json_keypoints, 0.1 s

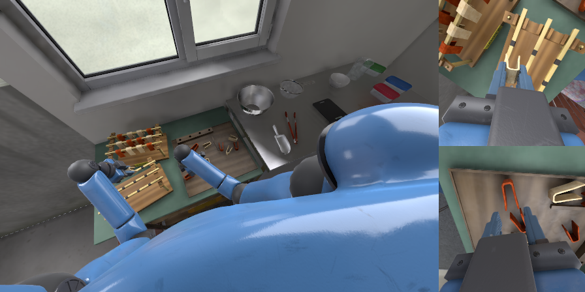R 434 10 78, 0 0 -100, 97 25 0, 42. L 489 278 215, 31 -17 -93, -90 -37 -23, 23. Base. Camera 92 -26 878, 47 -19 -86, -38 -92 0
{"right": {"points": [434.0, 10.0, 198.4, 404.1, 2.4, 78.3, 464.3, 18.0, 78.5]}, "left": {"points": [452.0, 299.4, 326.8, 469.8, 270.5, 209.8, 508.4, 286.5, 219.6]}, "base": [0.0, 0.0, 0.000]}

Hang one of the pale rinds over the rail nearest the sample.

{"right": {"points": [434.1, 10.1, 198.1, 404.2, 2.6, 78.1, 464.3, 18.3, 78.2]}, "left": {"points": [456.5, 322.9, 326.1, 469.5, 309.8, 205.8, 507.5, 321.5, 215.6]}, "base": [-0.1, -0.2, 0.000]}
